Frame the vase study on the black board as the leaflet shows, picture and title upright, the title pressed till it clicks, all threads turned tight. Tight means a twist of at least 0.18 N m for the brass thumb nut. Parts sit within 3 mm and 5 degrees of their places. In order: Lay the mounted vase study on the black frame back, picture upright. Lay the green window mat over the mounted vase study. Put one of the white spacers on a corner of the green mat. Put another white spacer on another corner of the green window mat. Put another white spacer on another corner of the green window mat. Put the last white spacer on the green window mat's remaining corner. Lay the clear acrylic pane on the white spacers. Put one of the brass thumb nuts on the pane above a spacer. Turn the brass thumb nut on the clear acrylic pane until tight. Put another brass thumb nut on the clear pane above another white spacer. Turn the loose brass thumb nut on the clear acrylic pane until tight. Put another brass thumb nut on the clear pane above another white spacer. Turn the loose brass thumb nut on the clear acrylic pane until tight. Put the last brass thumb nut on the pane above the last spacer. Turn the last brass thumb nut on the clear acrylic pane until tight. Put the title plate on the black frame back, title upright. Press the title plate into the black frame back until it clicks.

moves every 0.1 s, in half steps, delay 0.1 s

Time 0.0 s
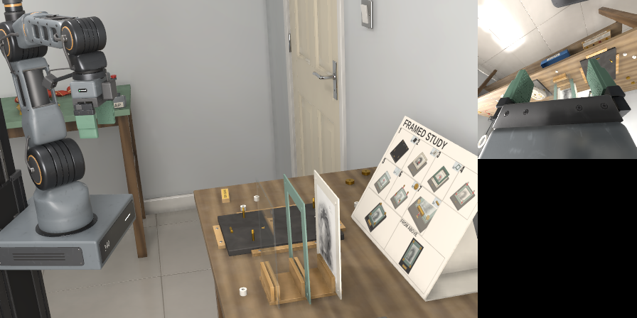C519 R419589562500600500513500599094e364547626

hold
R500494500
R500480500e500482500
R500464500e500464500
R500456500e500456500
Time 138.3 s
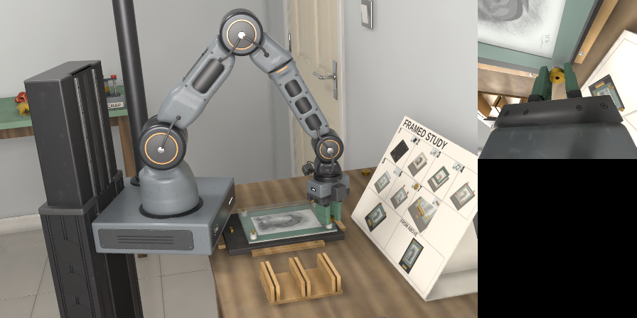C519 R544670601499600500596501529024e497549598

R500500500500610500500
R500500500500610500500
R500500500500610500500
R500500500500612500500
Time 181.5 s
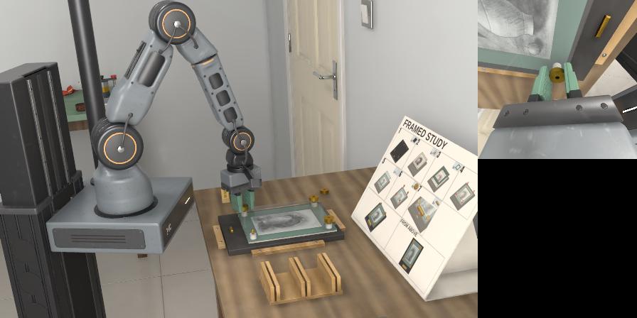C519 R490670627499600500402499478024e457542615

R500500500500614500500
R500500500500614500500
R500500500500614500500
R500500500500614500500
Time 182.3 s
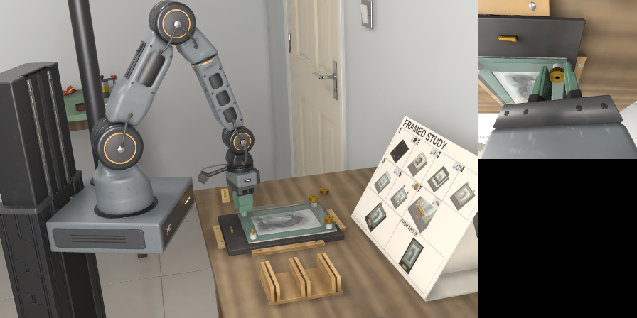C519 R490670627500600500495500600024e457542615

R500500500500614500500
R500500500500614500500
R500500500500614500500
R500500500500614500500
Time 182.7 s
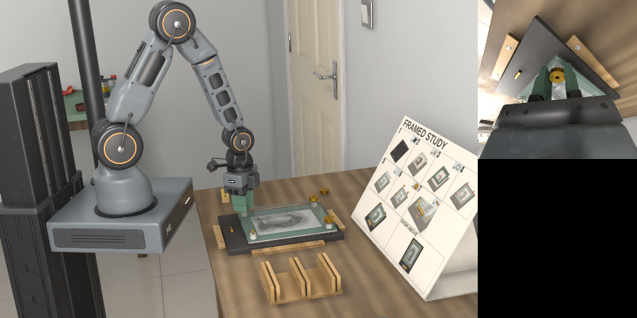C519 R490670627500600500565500576024e457542615

R500500500500616500500
R500500500500614500500
R500500500500614500500
R500500500500616500500
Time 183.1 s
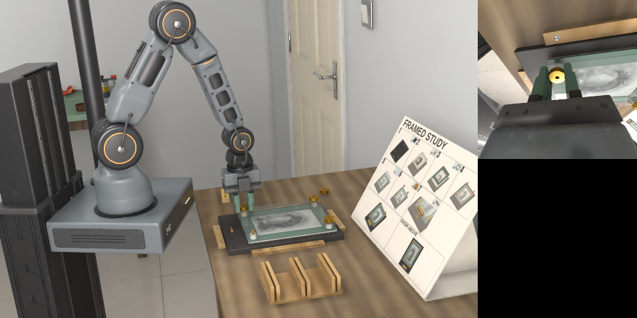C519 R490670627500600500600500499024e457542615

R500500500500614500500
R500500500500614500500
R500500500500614500500
R500500500500590500500
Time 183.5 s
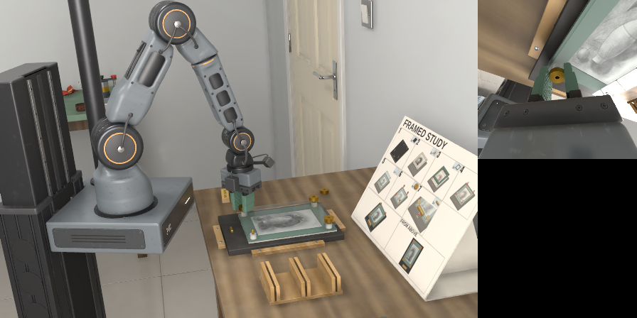C519 R490670627500600500563500423024e457542615

R500500500500542500500
hold
hold
R500500500500500500510
R500500500500500500508
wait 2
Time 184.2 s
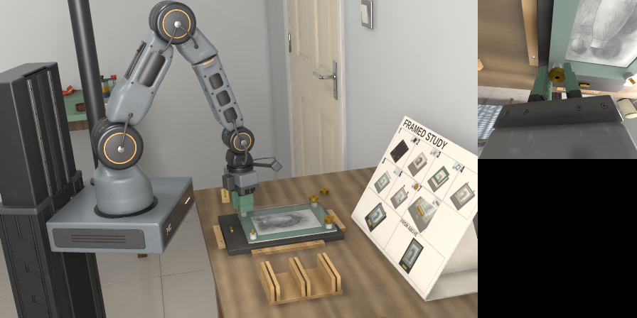C519 R490670627500600500548500412024e457542615

hold
hold
R500500500500492500500
R500500500500450500500
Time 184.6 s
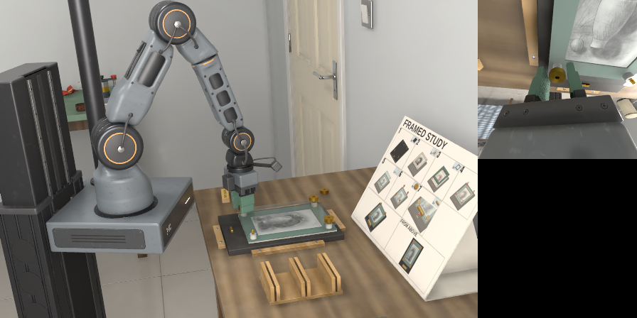C519 R490670627500600500550500413032e457542615

R500500500500406500500
R500500500500388500500
R500500500500384500500
R500500500500382500500
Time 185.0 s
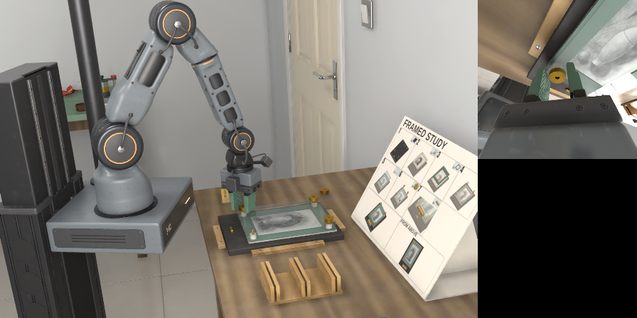C519 R490670627500600500597500475032e457542615

R500500500500382500500
R500500500500382500500
R500498500500382500500
R500498500500384500500
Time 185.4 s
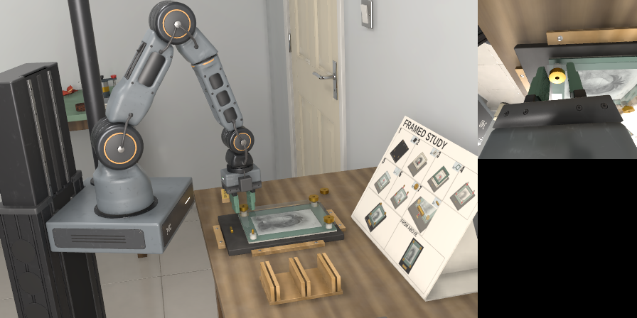C519 R490670627500600500586500551032e457542615

R500500500500384500500
R500500500500384500500
R500500500500382500500
R499500498500382500500
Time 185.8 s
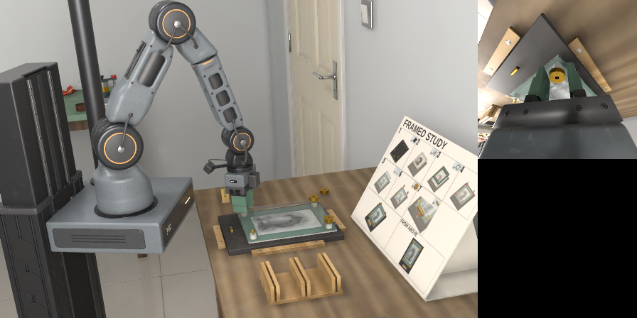C519 R490670628500600500503500600032e457542615

R499500498498390501500
R500500500498432501500
R501500502500476500500
hold
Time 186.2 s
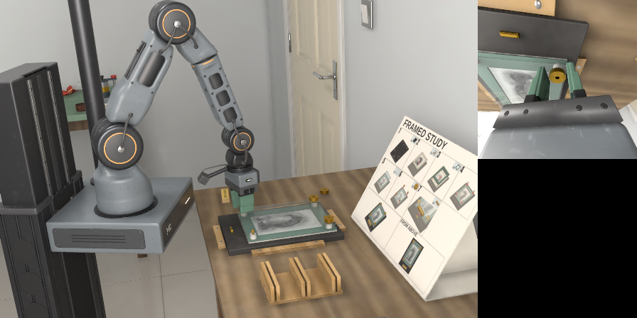C519 R490670627500600500452500588032e457542615

hold
R499500498500500500468
hold
hold
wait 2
